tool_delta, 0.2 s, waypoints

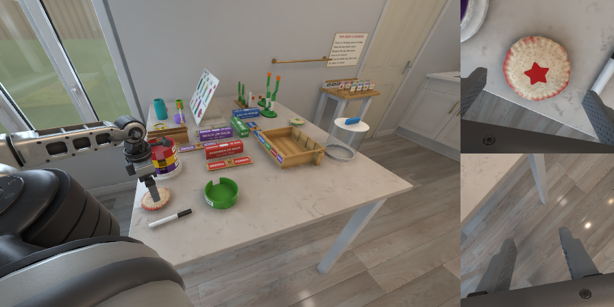R 529 254 174, 14 88 46, 96 0 -29, 50. L -260 416 398, 0 100 0, 55 0 -84, 110. Base. Head 43 36. Camera 1369, 0 58 81, 100 0 0

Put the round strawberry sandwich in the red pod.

R500500500500500500500 L500500505500500500499 B500500500
